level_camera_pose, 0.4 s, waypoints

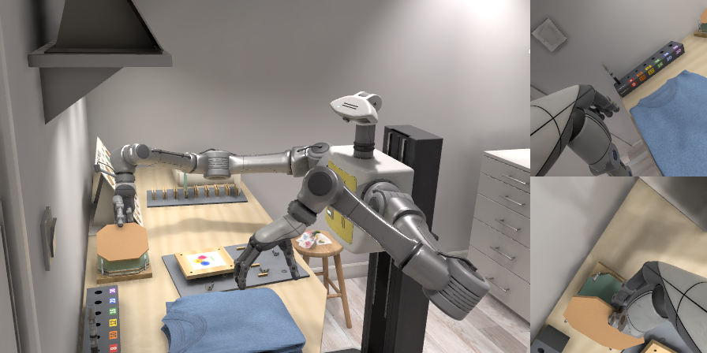R -439 651 1524, 22 40 -89, -13 91 38, 0, tips 17 42 134, 25 58 135, 7 58 135, -11 47 60. L 20 542 1011, 0 100 0, 96 0 27, 104, tips 9 10 133, 25 -112 135, 7 -113 135, -11 -113 131. Base. Camera 772, 1 30 95, 100 -2 0
R390663631522540411487591538000t500500500i500500500m500500500r500500500 L505635503500600500596500527104t500500500i500500500m500500500r500500500 B500500500

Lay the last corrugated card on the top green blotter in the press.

R390670631523534409488594532000t499510496i499494497m500497498 L505636503
